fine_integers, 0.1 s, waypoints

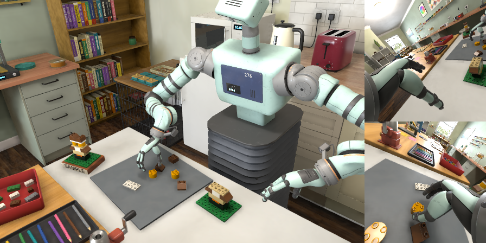R 487 -150 56, 12 28 -95, 93 -38 0, 50, tips 13 8 104, 18 70 105, 3 70 105. L 465 357 200, 10 -39 -91, -82 48 -30, 81, tips 13 10 103, 18 -89 104, 3 -90 105. Base. Camera 1036 581 739, -62 -62 -48, -69 72 -5
48678,-15023,5606,-24449,-16406,-3903,4990,1286,792,10412,1768,7049,10514,327,7036,10491,46488,35685,20018,14211,-26132,6112,8060,1270,1031,10332,1783,-8902,10427,342,-8951,10525,0,0,0

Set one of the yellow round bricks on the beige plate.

48667,-14972,5599,-24446,-16529,-3951,5039,1300,756,10413,1764,7071,10514,331,7057,10495,46577,35731,19949,14218,-26079,6053,8060,1269,1025,10334,1784,-8896,10429,342,-8945,10527,51,100,7
